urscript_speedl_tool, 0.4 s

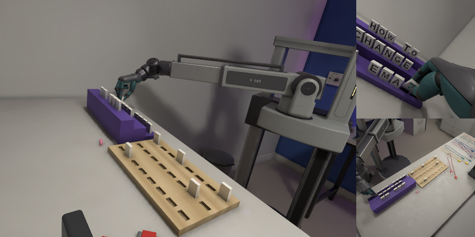R -218 308 1062, -20 94 -29, -79 -33 -52, 5, tips 15 37 122, 23 57 122, 7 57 123, -8 28 64, -17 31 56. Base. Camera 1200, 6 33 94, 99 -17 0

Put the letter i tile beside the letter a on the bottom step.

speedl(in_tool([0.006, -0.007, 0.013, 0.03, -0.01, -0.07]), a=5)
rq_move(255)
set_thumb([0.000, 0.000, 0.000])
set_index([0.000, 0.000, 0.000])
set_middle([0.000, 0.000, 0.000])
set_ring([0.000, 0.000, 0.000])
set_little([0.000, 0.000, 0.000])
set_base([0.000, 0.000, 0.000])
